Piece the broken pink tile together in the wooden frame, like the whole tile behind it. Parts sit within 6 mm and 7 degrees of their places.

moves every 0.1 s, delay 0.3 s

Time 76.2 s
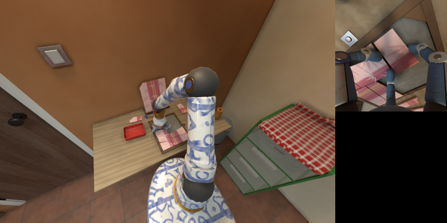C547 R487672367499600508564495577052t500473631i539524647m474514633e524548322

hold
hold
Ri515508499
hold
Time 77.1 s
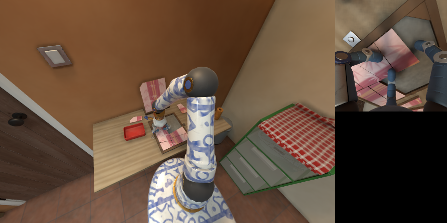C547 R487673366499600508565495576060t500475630i552531647m476515633e523548322

Ri498498500
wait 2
R500491500t500493503i495497500m499499500
R500481500501500501500t500494503i490494500
R498474500504500502500i489494500
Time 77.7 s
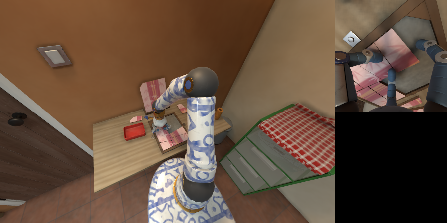C547 R487673366499600508565495576060t500475630i552530646m477515633e523548322

R496473501508500504500i489494500m499500500
R489477503512500507500i489494495
R483483506516500509500i490494491
R474491510517500510500t500495504i489494487
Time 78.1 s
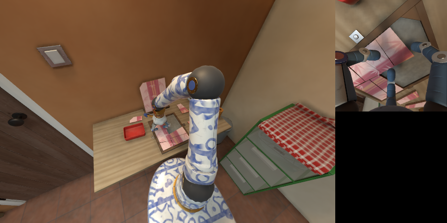C547 R486666366497599511565494576057t500469632i545526646m476514633e525545316

R465496513515500510500i492495493
R458499516510499509500t500502501i496498501m505497497
R455500517506499508500t500501499i500500498m500500499
R454500519503500506500t500505497i498499497m499500500
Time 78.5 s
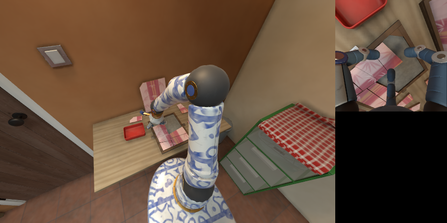C547 R477658370484593533567485573048t500467635i529517636m475514633e522539306

R454501519501500504500t500504498i499500496
R456506519497500500500i498499498e486520530
R460512517492500495500t500504497i494497497m507496497
R468519516486501490500t500500499i499499500m500500501
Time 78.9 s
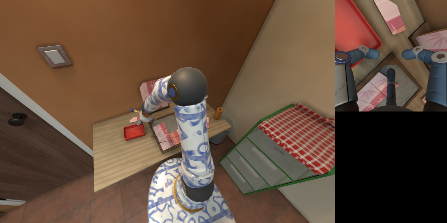C547 R458658378475588540568486572044t500469634i527515634m476514632e512542310

R475523511483501486500m499501501
R484520506485500488500t500499501
R491513503490500492500
R497506501495500496500
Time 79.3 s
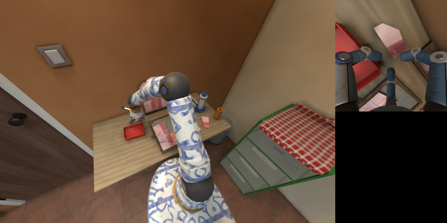C547 R443665384485595526567490573038t500472632i523514632m478512632e505554325

hold
hold
hold
Ri501500504
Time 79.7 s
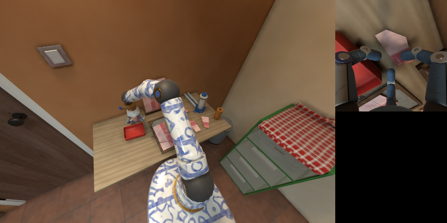C547 R440670385496599514566492574041t500471633i525514633m475514633e499566334

Ri508504504
Ri508505504
Ri509505504
Ri506504503
Ri505503503
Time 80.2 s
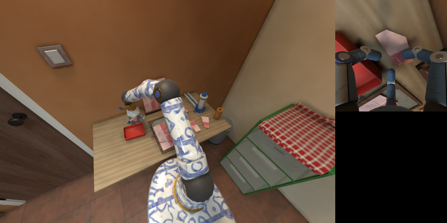C547 R440670385496599514566492575044t500471633i528516636m475514633e499566334

Ri505503503
hold
Ri504503503
Ri504503502
